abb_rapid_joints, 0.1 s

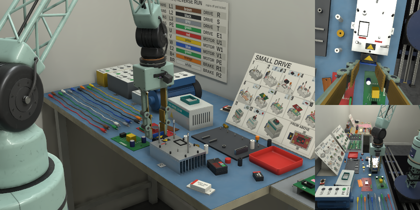R joints -28 46 114 -3 20 122, 645 325 72, 0 -2 -100, -100 1 0, 49. Torso joints 191. Base. Camera -235 -977 734, 53 78 -34, 82 -57 -3
MoveAbsJ [-28.4,46.0,114.4,-3.4,20.1,122.3], vmax, fine, tool0;
g_MoveTo 48.8;
Set_torso [191.1];
Set_base [0.0,0.0,0.0];

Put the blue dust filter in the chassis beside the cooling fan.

MoveAbsJ [-28.4,46.1,114.4,-3.5,20.0,122.4], vmax, fine, tool0;
g_MoveTo 63.8;
